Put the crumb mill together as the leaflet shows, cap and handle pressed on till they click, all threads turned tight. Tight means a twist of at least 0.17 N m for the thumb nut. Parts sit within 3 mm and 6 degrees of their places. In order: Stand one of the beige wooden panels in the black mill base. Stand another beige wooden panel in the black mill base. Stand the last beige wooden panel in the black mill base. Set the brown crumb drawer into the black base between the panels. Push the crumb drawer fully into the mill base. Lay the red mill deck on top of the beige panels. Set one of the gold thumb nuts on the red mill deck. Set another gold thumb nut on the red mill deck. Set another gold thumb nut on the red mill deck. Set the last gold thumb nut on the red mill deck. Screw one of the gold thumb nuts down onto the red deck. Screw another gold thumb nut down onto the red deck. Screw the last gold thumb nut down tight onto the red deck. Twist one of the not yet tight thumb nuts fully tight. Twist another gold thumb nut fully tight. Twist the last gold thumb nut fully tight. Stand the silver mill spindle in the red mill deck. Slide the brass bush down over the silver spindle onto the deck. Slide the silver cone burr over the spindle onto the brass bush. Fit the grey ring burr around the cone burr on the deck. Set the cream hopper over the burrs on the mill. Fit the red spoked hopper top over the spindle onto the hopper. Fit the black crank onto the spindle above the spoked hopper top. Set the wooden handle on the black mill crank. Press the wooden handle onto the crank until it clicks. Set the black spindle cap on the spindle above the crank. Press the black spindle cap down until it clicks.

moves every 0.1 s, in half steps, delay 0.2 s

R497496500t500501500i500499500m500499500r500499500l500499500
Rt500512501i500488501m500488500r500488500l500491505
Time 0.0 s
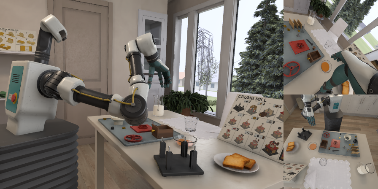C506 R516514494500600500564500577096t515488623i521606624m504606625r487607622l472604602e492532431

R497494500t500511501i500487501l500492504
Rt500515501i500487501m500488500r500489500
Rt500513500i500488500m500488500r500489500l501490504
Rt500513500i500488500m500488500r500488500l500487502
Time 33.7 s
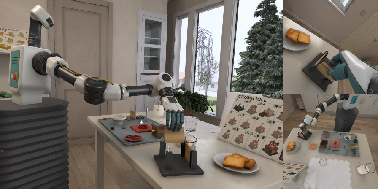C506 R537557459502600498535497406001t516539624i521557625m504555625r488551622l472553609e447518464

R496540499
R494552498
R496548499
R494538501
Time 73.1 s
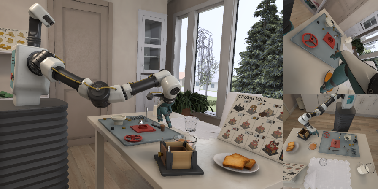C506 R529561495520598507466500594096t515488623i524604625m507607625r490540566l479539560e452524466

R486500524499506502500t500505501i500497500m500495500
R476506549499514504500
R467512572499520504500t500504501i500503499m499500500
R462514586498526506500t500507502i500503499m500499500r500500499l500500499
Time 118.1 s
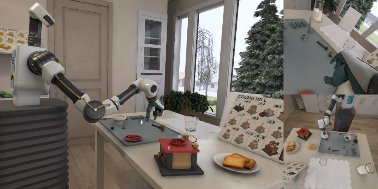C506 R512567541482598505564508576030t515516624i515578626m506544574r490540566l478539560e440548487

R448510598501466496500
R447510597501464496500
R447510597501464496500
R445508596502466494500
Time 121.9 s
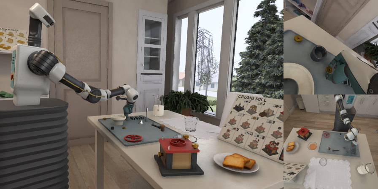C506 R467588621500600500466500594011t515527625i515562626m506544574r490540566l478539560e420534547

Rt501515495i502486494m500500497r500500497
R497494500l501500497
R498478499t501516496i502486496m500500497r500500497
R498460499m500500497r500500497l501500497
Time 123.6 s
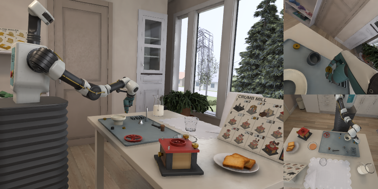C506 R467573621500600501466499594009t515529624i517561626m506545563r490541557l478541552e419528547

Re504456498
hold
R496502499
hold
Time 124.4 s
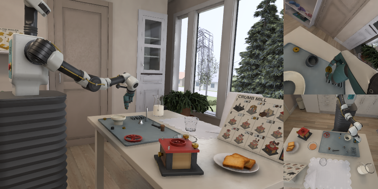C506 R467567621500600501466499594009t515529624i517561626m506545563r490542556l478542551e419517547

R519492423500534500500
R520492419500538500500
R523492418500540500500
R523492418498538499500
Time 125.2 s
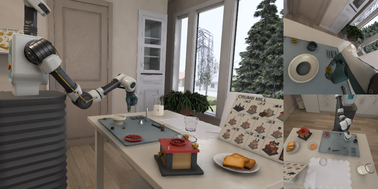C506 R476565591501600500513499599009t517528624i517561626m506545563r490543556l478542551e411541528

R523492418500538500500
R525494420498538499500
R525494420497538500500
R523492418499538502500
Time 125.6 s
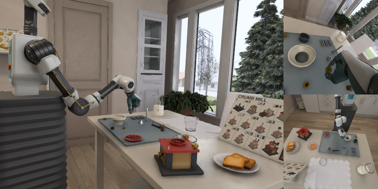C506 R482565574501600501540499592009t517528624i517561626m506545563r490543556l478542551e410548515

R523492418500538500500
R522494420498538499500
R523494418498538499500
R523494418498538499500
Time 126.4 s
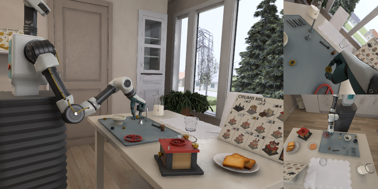C506 R493563539501600499583500556009t517528624i517561626m506545563r490543556l478542551e413552487

R522492420498538499500
R522492420500538500500
R525492420500538500500
R525492420498538499500
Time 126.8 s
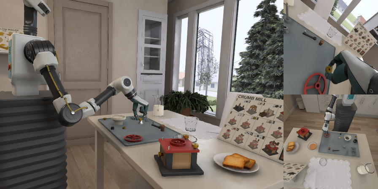C506 R498563522501600499595499531009t517528624i517561626m506545563r490543556l478542551e416549471

R523492418498538499500
R523494418500538500500
R523494418500538500500
R523494418497540500500
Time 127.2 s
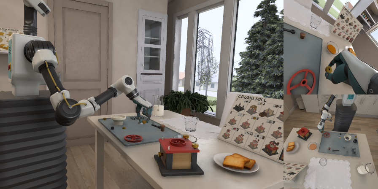C506 R503562505501600499600499504009t517528624i517561626m506545563r490543556l478542551e420542456

R523492421497540500500
R523492421498538499500
R525492420498538499500
R523494418500538500500
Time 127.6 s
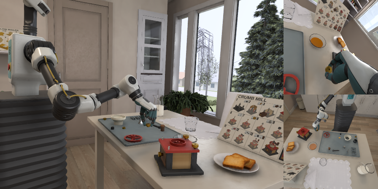C506 R509561487500600498597500475009t517528624i517561626m506545563r490543556l478542551e423532444

R523492418500538500500
R523492418500538500500
R523492421498538499500
R525492420498538499500
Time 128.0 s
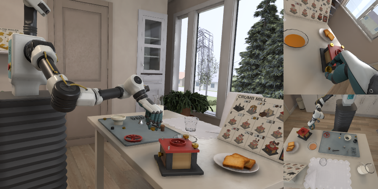C506 R514561470500600498586499449009t517528624i517561626m506545563r490543556l478542551e426521436

R523492418499538502500
R523492418499538502500
R525492420498538499500
R523494421498538499500
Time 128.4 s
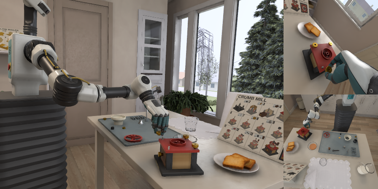C506 R519560455499600498572499430009t517528624i517561626m506545563r490543556l478542551e429515435

R520494426498536499500
R513502446498526499500
R507508466498516499500
R500508486500508500500
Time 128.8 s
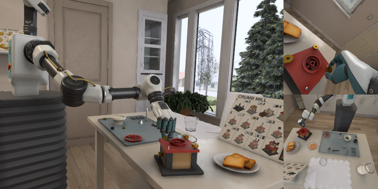C506 R525559435498600499547500412009t517528624i517561626m506545563r490543556l478542551e434517441

hold
R497496500498500499500
hold
hold
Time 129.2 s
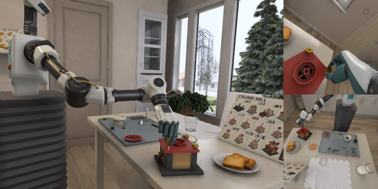C506 R526561431498600499540500408009t517528624i517561626m506545563r490543556l478542551e435518444

R497502500499500502500
R497510500500500503500
R497514500
R497512500
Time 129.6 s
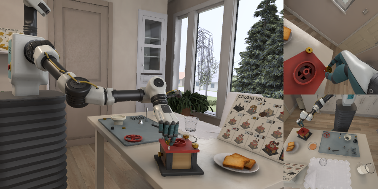C506 R526562431498600498540499408009t517528624i517561626m506545563r490543556l478542551e436519445

R497506500t500515496
hold
hold
hold
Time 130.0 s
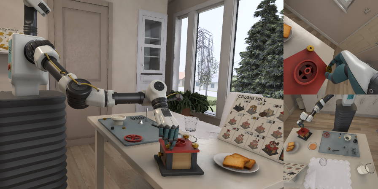C506 R527565431497600498540500408009t517528624i517561626m506545563r490543556l478542551e436520447

hold
R494496501
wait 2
R494494501t500511497i501488496
Rt500504499i500496499
Rt500499500i500501500
Rt500497500i500503500
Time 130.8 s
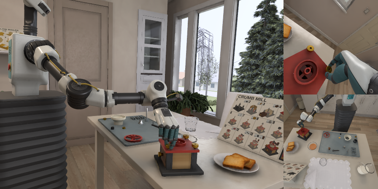C506 R527565431497600498540500408009t517529624i516561626m506545563r490543556l478542551e436520446

R496494499t500495500i500504500
R497490500t499486500i500515499m500498503r500498503l500498504
R497470500t499491500i499513499m500499506r500498506l500499503
R497448500t499495500i499509499r500499505l501498506
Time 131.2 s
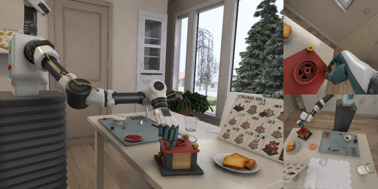C506 R526565431497600498540500408014t517526624i516565626m506545563r490543556l478542551e436520446

R497440500t499500500i499501500m500500506r500500503
R497446500t499501500m500500506r500500502l500500503
R497466500r500500502l500500502
Rm500500503r500500502l500500502
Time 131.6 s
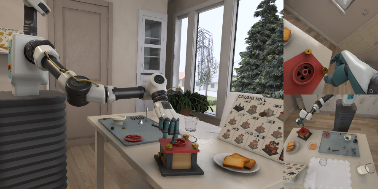C506 R526557431497600498540500408028t516517625i515577625m506544569r490541562l478540556e436516444

R496494502r500500502
Rr500500502
hold
Rr500499501l501499501
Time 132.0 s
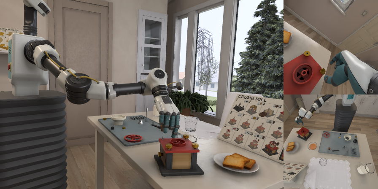C506 R526553431497600498540500408027t515518625i515576626m506544574r490541564l478540559e437515443

Rr500499501 B501499505
B503497515
B505494526
B507491536
B510489545
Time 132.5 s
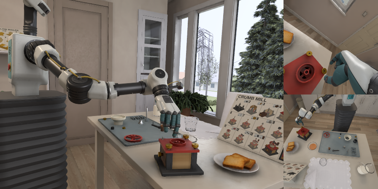C506 R528552434497600499541500409027t515518625i515576626m506544574r490540566l479539560e439515444

R499498502 B512487554
B513486561
B514485567
B516484572
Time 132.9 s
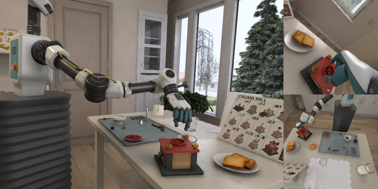C506 R544553458497600498553500415027t515518625i515576626m506544574r490540566l479539560e454515457

B516483576
B517483579
B517483579
B517482579
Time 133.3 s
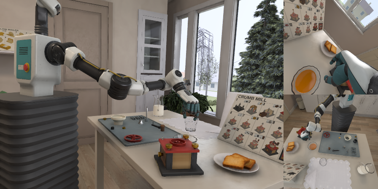C506 R562553502498600498570500429027t515518625i515576626m506544574r490540566l479539560e474515481

B516483576
B516484573
B515485567
B513486561
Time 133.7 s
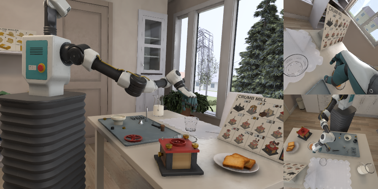C506 R570553554498600497585500447027t515518625i515576626m506544574r490540566l479539560e490515512

B511488554
B509489546
B507492535
B505494526
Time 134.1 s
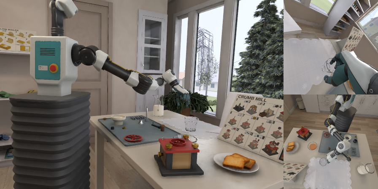C506 R568553595499600497593500464027t515518625i515576626m506544574r490540566l479539560e497515539

B503496515
hold
hold
hold
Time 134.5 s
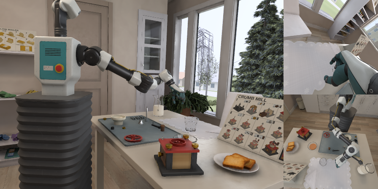C506 R564553613499600497596500472027t515518625i515576626m506544574r490540566l479539560e498514551

hold
hold
R487498501499492504500t500498500i500502500
R473500503499482509500
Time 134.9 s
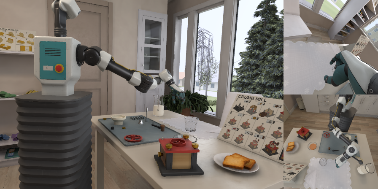C506 R564553613499600497596500472027t515518625i515576626m506544574r490540566l479539560e498515551

R459502506496472512500
R454502507495468514500
R452502510494464515500
R452504510494464515500
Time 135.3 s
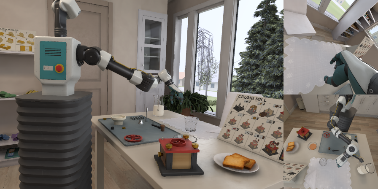C506 R560553614495600495599504483029t515516625i515578626m506544574r490540566l479539560e501512547

R450504512493466517500
R449504510491466516500
R448504512490464515500
R449504510491464513500
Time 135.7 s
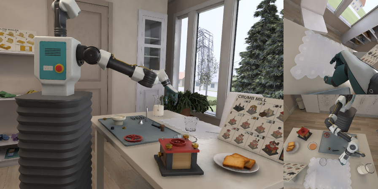C506 R550555616486598487598515508029t515516625i515578626m506544574r490540566l479539560e504506542

R450504512489466512500
R448504512488466511500
R446506511489464512500
R447506509490464510500
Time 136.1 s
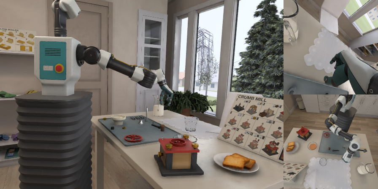C506 R539556618481595476591526531029t515516625i515578626m506544574r490540566l479539560e503509543

R448506508491464509500
R447504507493464510500
R446504504495462511500
R449506503498462510500
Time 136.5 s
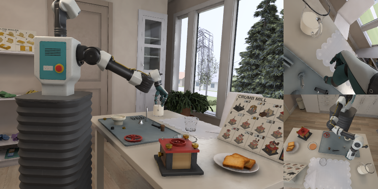C506 R528558620482592464578535551029t515516625i515578626m506544574r490540566l479539560e499515545

R450506502498462510500
R451504500498464510500
R450504499499464512500
R451504500499464512500
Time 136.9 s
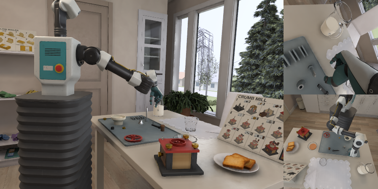C506 R518560621487589457558542569029t515516625i515578626m506544574r490540566l479539560e499516544

R451504500499464512500
R450506502498462510500
R451506500496462509500
R451504500496464509500
